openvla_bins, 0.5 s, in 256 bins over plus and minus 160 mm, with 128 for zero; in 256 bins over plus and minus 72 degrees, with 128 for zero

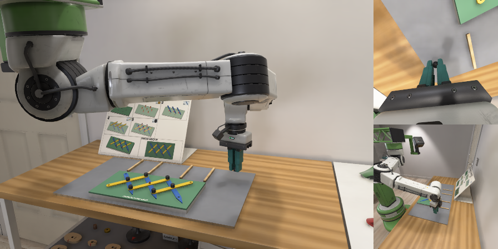R 163 141 986, 4 97 25, -80 -12 58, 13. Base. Camera 461, -4 -97 -25

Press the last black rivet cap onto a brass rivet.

41 130 121 128 128 128 0 128 128 128
